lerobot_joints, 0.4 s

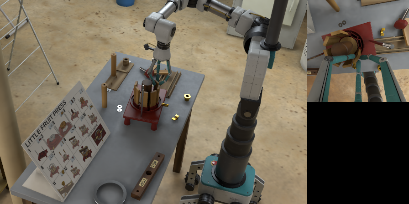R joints 102 20 -93 99 -84 86 28, 453 61 164, 4 5 -100, -64 -77 -6, 14, tips 0 -17 199, 9 8 199, -9 8 199. Torso joints 336. Base. Camera 119 1560 1378, 17 -73 -66, -96 -28 7
{"j1.pos": 101.9, "j2.pos": 20.3, "j3.pos": -93.0, "j4.pos": 99.4, "j5.pos": -83.5, "j6.pos": 85.9, "j7.pos": 28.5, "grip.pos": 8, "thumb_x.pos": 0.0, "thumb_y.pos": -17.1, "thumb_z.pos": 199.3, "index_x.pos": 8.8, "index_y.pos": 7.6, "index_z.pos": 199.0, "middle_x.pos": -8.9, "middle_y.pos": 7.6, "middle_z.pos": 198.5, "t1.pos": 335.6, "forward.pos": 0.0, "left.pos": 0.0, "turn_left.pos": 0.0}

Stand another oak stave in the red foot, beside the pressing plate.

{"j1.pos": 102.7, "j2.pos": 20.3, "j3.pos": -92.4, "j4.pos": 99.2, "j5.pos": -82.6, "j6.pos": 86.7, "j7.pos": 28.3, "grip.pos": 9, "thumb_x.pos": 0.0, "thumb_y.pos": -18.6, "thumb_z.pos": 199.5, "index_x.pos": 8.5, "index_y.pos": 7.5, "index_z.pos": 199.0, "middle_x.pos": -8.6, "middle_y.pos": 7.4, "middle_z.pos": 198.5, "t1.pos": 335.6, "forward.pos": 0.0, "left.pos": -0.1, "turn_left.pos": 0.0}
